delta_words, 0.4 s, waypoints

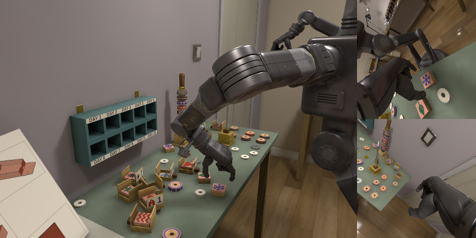R 532 94 1410, 0 100 0, -94 0 34, 35, tips 15 13 124, 15 81 126, 6 43 74, -10 40 66, -22 39 59. L 131 434 774, 8 95 30, -96 0 28, 44, tips 15 -6 124, 15 -87 125, 6 -43 74, -10 -40 66, -22 -39 60. Base. Camera 499, 0 29 96, 100 1 0

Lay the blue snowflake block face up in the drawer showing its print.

R right 0 tipaway 0 open 1t499500500i500500500m500501499r500500500l500500500 L down 20 near 1 tipaway 0 close 6t500496500i500505500m500499499l500500500 B500500500
